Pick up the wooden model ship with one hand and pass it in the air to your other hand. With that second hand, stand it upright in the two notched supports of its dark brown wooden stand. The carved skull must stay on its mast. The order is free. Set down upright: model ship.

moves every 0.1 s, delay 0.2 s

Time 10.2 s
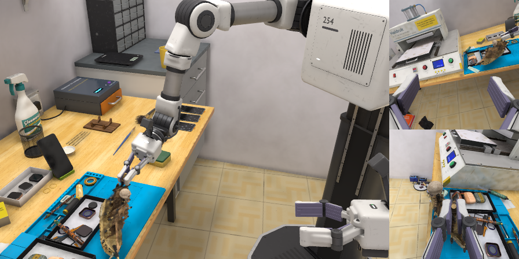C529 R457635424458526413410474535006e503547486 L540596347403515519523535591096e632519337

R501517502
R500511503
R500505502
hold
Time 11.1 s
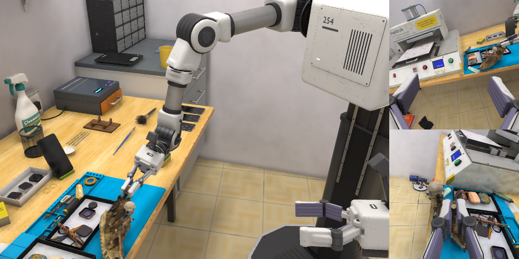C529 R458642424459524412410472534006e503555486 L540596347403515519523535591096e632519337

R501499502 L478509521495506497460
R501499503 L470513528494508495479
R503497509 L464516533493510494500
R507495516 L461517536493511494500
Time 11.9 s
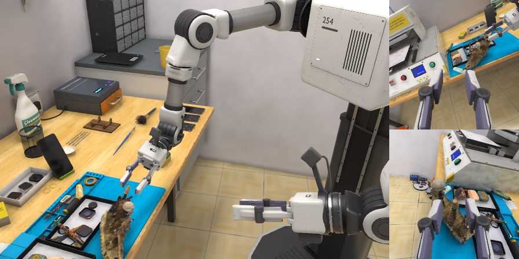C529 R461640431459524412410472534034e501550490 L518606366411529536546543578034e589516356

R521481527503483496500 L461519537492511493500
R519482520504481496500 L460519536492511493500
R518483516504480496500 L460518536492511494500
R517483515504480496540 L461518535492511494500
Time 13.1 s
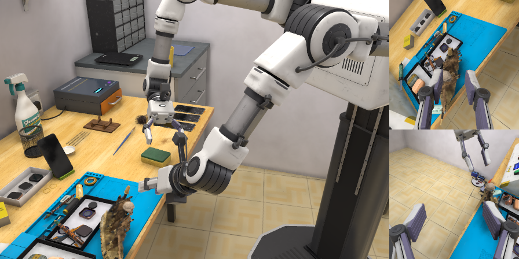C529 R482621455526540412407485465082e495525517 L472629410445562556584544533034e553539399

R518483516505480496500 L493502504
R518483516505480496500
R517483516505480497500
R517483517505480497500
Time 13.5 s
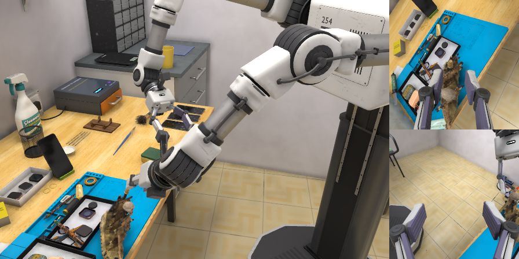C529 R489615461550543425419493442082e496521518 L466632415450566556586543527034e552545402

R515485516505482497500
R513486514504484497500
R511490510503488497500
R508492507502491498500
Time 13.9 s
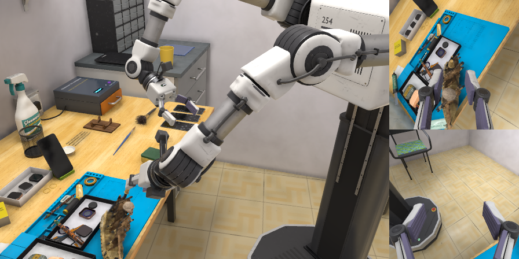C529 R495609468569544442435500424082e497518517 L466632415450566556586543527034e552545402

R505496503
hold
hold
hold
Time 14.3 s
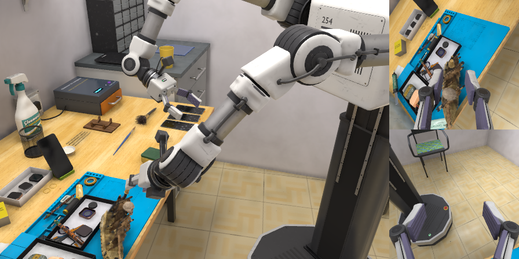C529 R497607470575544451444503417082e498517515 L466632415450566556586543527034e552545402

hold
hold
R502499499 L503498500
R503498498 L504497500
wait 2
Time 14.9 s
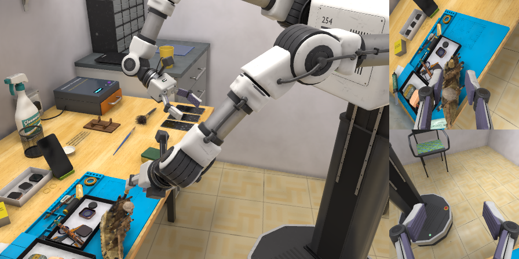C529 R497607470575544451444503417082e498517515 L466632415450566556586543527034e552544402

hold
L498503504
L494508508501499501500
L489514512502498501500
L486517514502497501500
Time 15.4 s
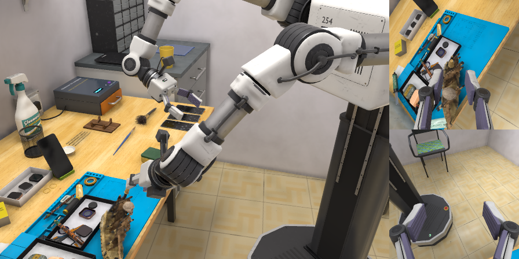C529 R498606469575544451444503417082e498517515 L466632416450566556586543527034e552546402

L486517514501497501500
L489515513501498502500
L492511510501498502500
L495507507
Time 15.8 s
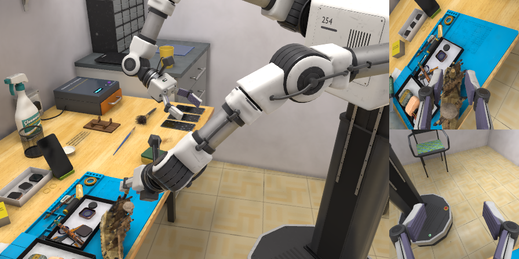C529 R497606469575544451444503417082e498517515 L460639421447564555585543531034e551559405

L498503503
hold
L503498500
L503498500500499500466
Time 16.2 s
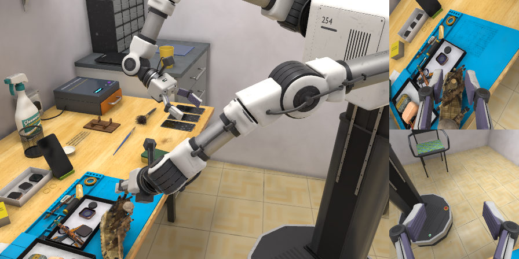C529 R497606469575544451444503417082e498517515 L457642424446563555584544532034e552565406

hold
hold
hold
hold
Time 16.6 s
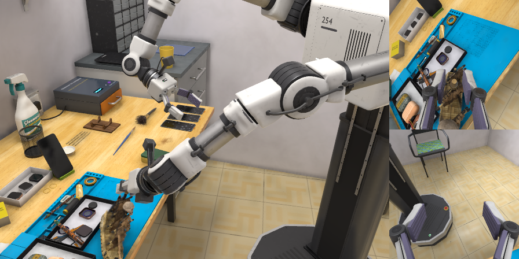C529 R497606469575544451444503417082e498517515 L457642424446564555584544533007e552564407

hold
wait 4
L504497500
L504490500
L503481500
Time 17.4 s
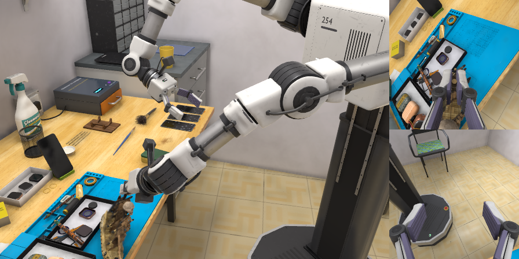C529 R497606469575544451444503417082e498517515 L457642424446563555584544533006e552564407

L504468500501500500500
L507459499501499498500
L516453495503495494500
L526453492504492490500
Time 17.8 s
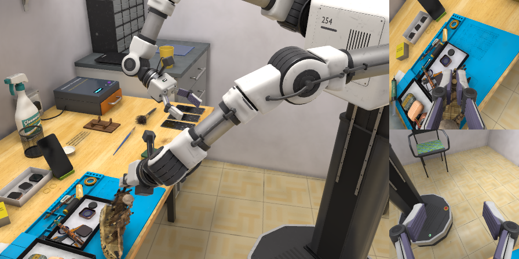C529 R497606469575544451444503417082e498517515 L457632423445563555584543534006e551551407

L535455489505489488500
L540459489505488488500
L543462490505487489500
R502500498 L544464491505486489500
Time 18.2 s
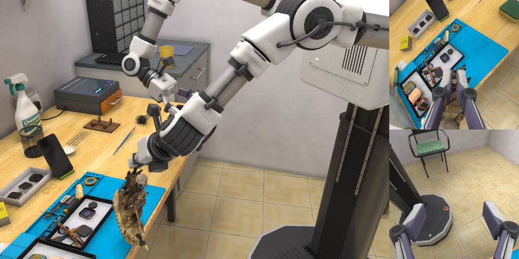C529 R497606469575544451444503417082e498517515 L469615419447568551583529548006e554524409

R504500491 L546466492505486489500
R506501482 L548469493505486490500
R510502469 L549471494504487491500
R512503463 L538479496503490493500
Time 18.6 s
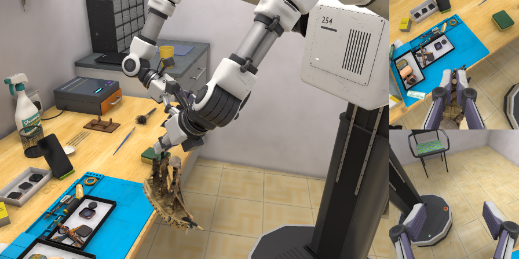C529 R498607466575544451444503417082e498517512 L486602415447572545574514565006e562503414

R509502472 L520490498
hold
R500500498
hold
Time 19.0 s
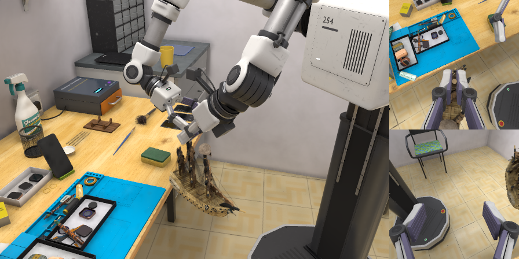C529 R501608456575544451444504417082e501519503 L496596414448574542569508572006e567495417

R502499501500500500500
hold
R503499499 L504498499
R503500491 L508494495501497499500
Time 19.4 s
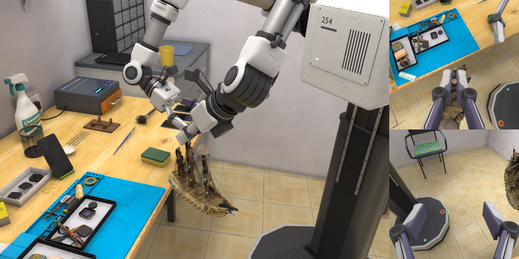C529 R501608456575544451444504417082e501519503 L495597414448574542569508572006e567495417

R505500482501500500500 L514489491503495498500
R509500470502500499500 L525483488505491496500
R512501460503500499500 L536478488506489494500
R514502451503500499500 L542478492506488492500
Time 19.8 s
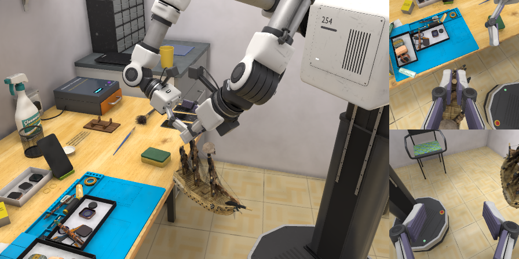C529 R502608450576544452444505417082e503520497 L500593411447574541564504577006e571490415

R514502448502501499500 L542480498505490492500
R513502451502501499500 L534486503504492493500
R511501457502501499500 L524491504503495495500
R508501468501501499500 L513496503
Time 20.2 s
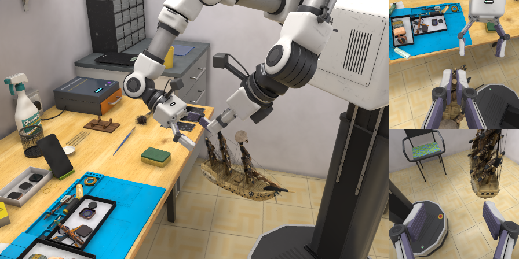C529 R507609430577544454445510417082e509525483 L515585409448577538552493585006e581479416

R506501478
R503500489500501499500 L502500501500500499500
hold
hold
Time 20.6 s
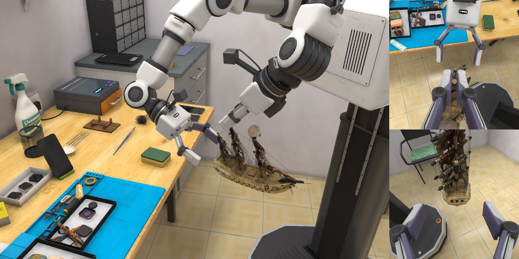C529 R509610420577544454445512418082e512529477 L518584409450577538550490586006e583478416

hold
R501499501
hold
R500500501 L500500501
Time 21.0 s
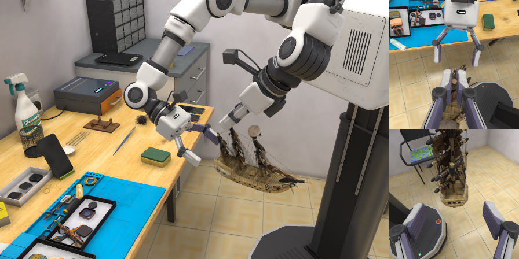C529 R509610420577544454444512418082e512529477 L518584409450578538550490586006e583478416

hold
R501499502
hold
L501499501
hold
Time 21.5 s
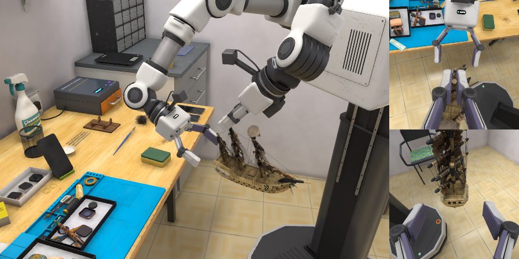C529 R508610420577544454444512418082e512529477 L518585409450578538550490586006e583478416

R504501499
R508504496
R515507493
R521510489500500501500
R524511488
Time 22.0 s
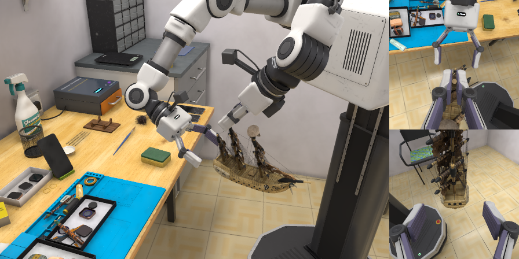C529 R510611419577544454444512418082e513530475 L518585410450578538550490586006e583478417

R522511489
R518508492
R514506494
R509504497500500500500
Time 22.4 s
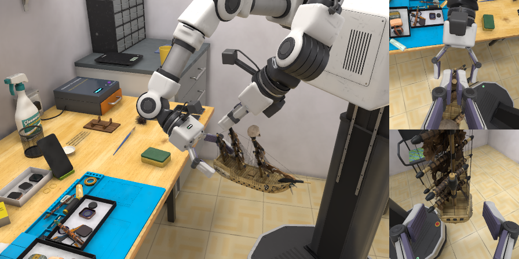C529 R518616414577545454444511418082e518531470 L518585409450578538550490586006e583478417

R504502499
hold
hold
R501499501500500500460
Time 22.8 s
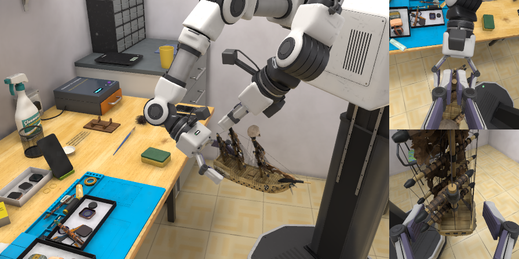C529 R521617412577544454444512418082e519532469 L518585409450578538550490586006e583478417

R501499501500500500460
R501499501500500500460
R501499501500500500460
R501499501500500500490
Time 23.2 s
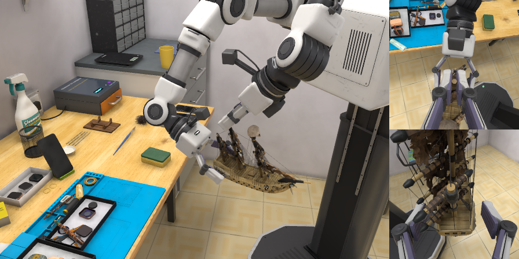C529 R521617412577544454444512418059e519532469 L518585409450578538550490586006e583478416

R501499501500500500490
R501499501500500500490
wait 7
L501499501500500500528
hold
hold
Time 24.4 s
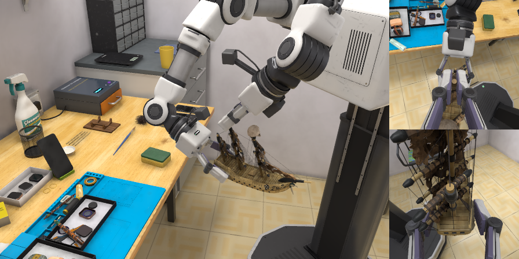C529 R521617412577544454444512418056e519532469 L518585409450578538550490586008e583478416

hold
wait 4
L504496500
L508490497
L513481492
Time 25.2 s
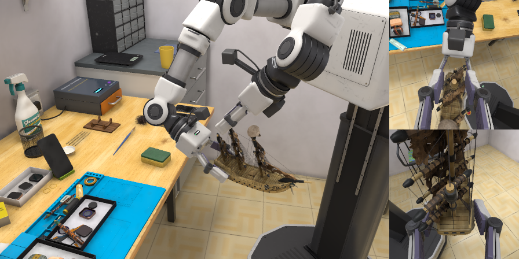C529 R521617412577544454444512418056e519532469 L518585409450578538550490586034e583478416

L518473488
L525467483
L533465479
L537468477
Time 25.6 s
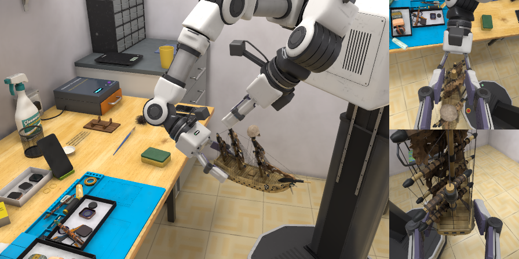C529 R521617412577544454444512418056e519532469 L523577406450577538550490586034e594471411

L537475478
L531482481
L523488487
L513493493
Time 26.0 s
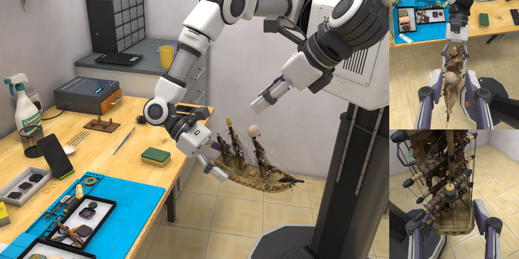C529 R521617412577544454444512418056e519532469 L537565396449577539550490586034e615465396

L506496498
hold
hold
hold
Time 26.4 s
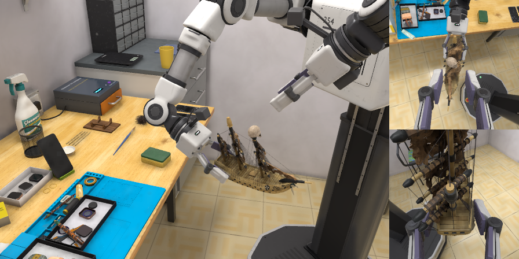C529 R521617412577545454444512418056e519532469 L542563393450577538550490586034e621464392

R497500508500498503500
R492501516500495505500
R485502527500492508500
R480502536500489511500
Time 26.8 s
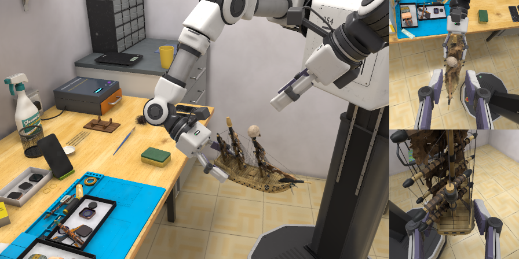C529 R520617414577546456445511417056e518531470 L542563393450578538550490586034e621464392

R473502547500486514500
R469502555500483516500
R466502560500480517500
R465500562501479517500
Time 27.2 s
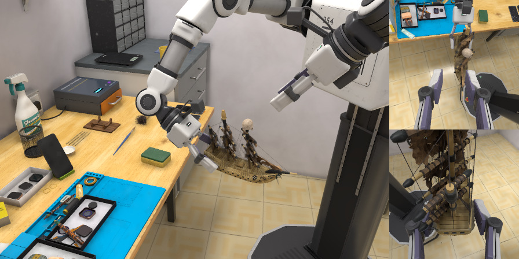C529 R512619429575558467458503409056e513526477 L541563393450578538550490586034e621464392

R465499564501478516500
R465497564501478515500
R464496565502477514500
R464495565502476513500
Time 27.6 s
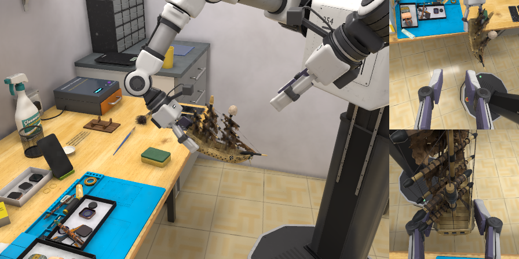C529 R498619453567573487484496401056e507519489 L541563393450578538550490586034e621464392

R465494565503476512500
R466492563503476511500
R466491562503475511500
R466490561503475510500
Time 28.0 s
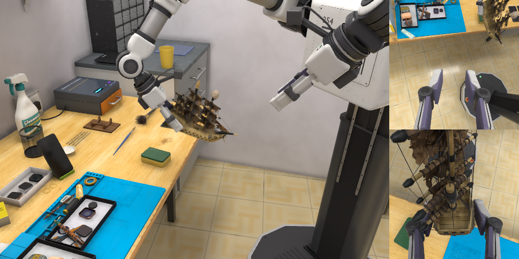C529 R484617479554584507515498401056e504514501 L541563393450578538550490586034e621464392

R467489560503475509500
R467488558504474508500
R468488556504474507500
R469488554505474506500
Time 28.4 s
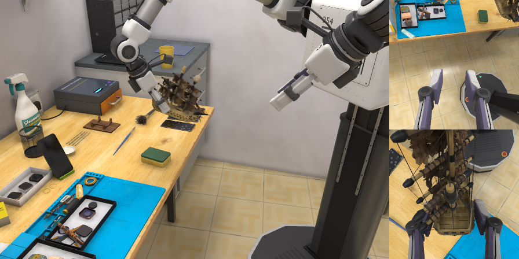C529 R472614503538589524547504412056e502509514 L541563393450578538550490586034e621464392

R470488552505475506500
R470487550505474505500
R471486547505474505500
R472486546506474504500
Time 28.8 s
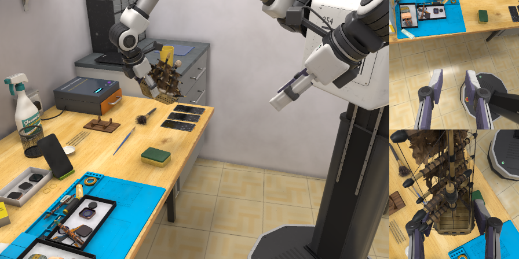C529 R459610524520590539573513433056e501505527 L541563393450578538550490586034e621464392

R472487543507474504500
R473487541507475504500
R474487537507475503500
R475487535507475503500
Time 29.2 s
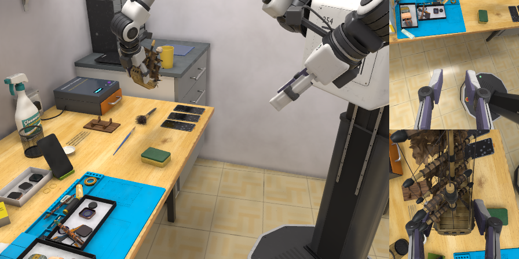C529 R448605542501587549591520463057e502504539 L541563393450578538550490586034e621464392

R476487532508474503500
R477487529508475503500
R478487527509475502500
R479488525509475502500
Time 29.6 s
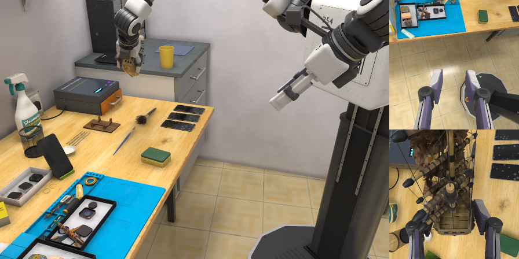C529 R438601556480582553597525498057e504503551 L541563393450578538550490586034e621464392

R480489522509475502500
R481489519509476503500
R482488516510476503500
R483488514511476503500
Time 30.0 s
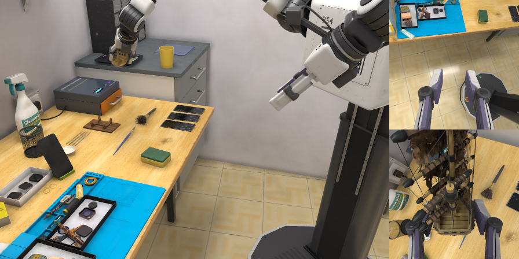C529 R429597565461576552591524533057e506504563 L541563393450578538550490586034e621464392

R484489511511477503500
R486490509511477503500
R487490507511477503500
R488490505512477503500
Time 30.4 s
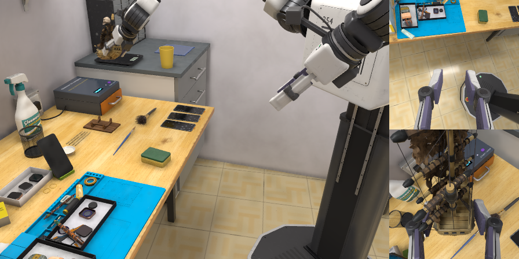C529 R422593571443567547575520563057e510507573 L541563393450578538550490586034e621464392

R490490503512478504500
R491491500512479504500
R493492499510482504500
R495493498509485504500
